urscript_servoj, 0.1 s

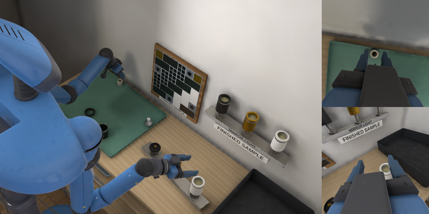R joints 29 -11 142 0 -60 0, 468 -427 232, 83 -45 -32, -48 -88 0, 72. L joints 11 42 63 5 -79 -12, 751 325 80, 43 -1 -90, -2 -100 0, 40. Torso joints 681. Base. Camera -364 -881 1573, 54 42 -73, 68 -73 8
servoj([0.5008, -0.1937, 2.4833, 0.0019, -1.0402, 0.0012]) # right
rq_move(59) # right
servoj([0.1911, 0.7264, 1.0968, 0.0897, -1.3859, -0.2045]) # left
rq_move(148) # left
set_torso([0.681])
set_base([0.000, 0.000, 0.0000])

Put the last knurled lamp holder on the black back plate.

servoj([0.1903, 0.7242, 1.0888, 0.0887, -1.3755, -0.2050]) # left
set_base([0.000, 0.000, -0.0003])
